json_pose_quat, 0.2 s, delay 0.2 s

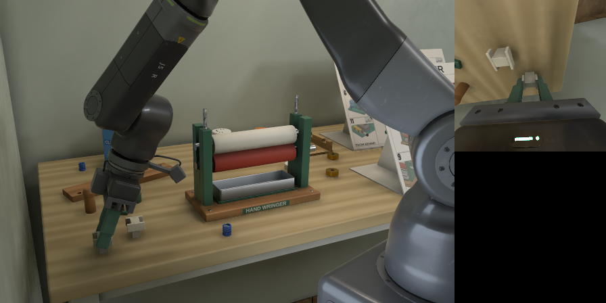R 509 285 850, 13 35 -93, -93 37 0, 29. Base. Camera -160 549 1230, 74 -60 -32, -63 -78 0
{"arm": {"position": [0.509, 0.285, 0.850], "rotation": [0.156, -0.552, 0.812, 0.108], "gripper": 0.029}, "base": [0.000, 0.000, 0.000]}

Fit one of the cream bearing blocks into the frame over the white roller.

{"arm": {"position": [0.512, 0.279, 0.869], "rotation": [0.160, -0.538, 0.821, 0.102], "gripper": 0.000}}
